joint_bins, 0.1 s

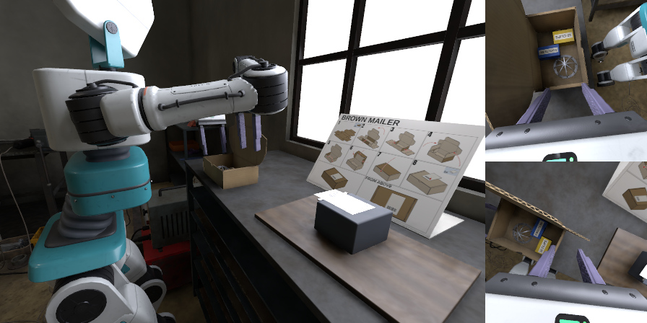R joints 100 24 -79 94 94 -102 54, 470 -77 157, 11 0 -99, 29 -96 3, 55. L joints 86 55 -78 106 104 -84 -40, 442 175 85, -1 -34 -94, -100 3 0, 80. Torso joints 341. Base. Camera 68 -731 324, 48 83 -28, 87 -49 1

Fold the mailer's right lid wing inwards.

128 127 128 115 126 128 95 110 130 128 122 127 128 132 126 159 128 128 128 128
